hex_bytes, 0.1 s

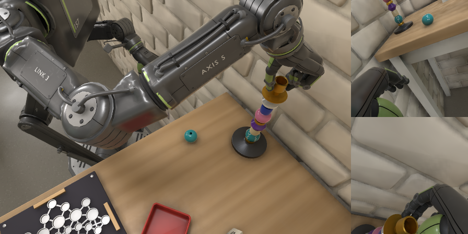R 226 389 352, -1 100 -1, 97 1 24, 23, tips 16 26 124, 24 64 125, 6 64 124, -10 40 61, -21 40 55. L -80 690 617, 13 95 -30, -82 27 50, 96, tips 15 12 123, 21 -106 124, 4 -106 125, -13 -107 122, -28 -104 102. Base. Camera 1553, 1 83 56, 100 -1 0

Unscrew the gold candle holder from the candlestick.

7FD7FD7FE8077FC599EB6800800800800800800800800800800800800800800800800800800800800800000800800800800800800800800800800800800800800800800800800
